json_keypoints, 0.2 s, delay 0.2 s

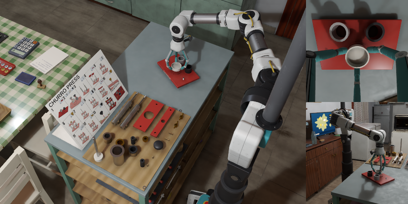R 554 -491 54, -1 0 -100, -50 87 0, 53, tips 0 -32 199, 29 16 199, -29 17 199. Base. Camera -22 767 1461, 31 -54 -78, -87 -50 0
{"arm": {"points": [555.1, -490.6, 174.5, 572.6, -522.5, 54.5, 536.2, -459.5, 54.5], "thumb": [0.0, -32.0, 198.8], "index": [29.1, 16.2, 199.3], "middle": [-28.5, 16.8, 199.2]}, "base": [0.0, 0.0, 0.000]}

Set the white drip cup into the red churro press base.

{"arm": {"points": [556.2, -489.8, 163.1, 569.8, -515.3, 43.0, 540.9, -464.7, 43.1], "thumb": [0.0, -15.8, 195.0], "index": [8.7, 3.5, 193.3], "middle": [-8.9, 4.1, 193.4]}, "base": [0.0, 0.1, 0.000]}
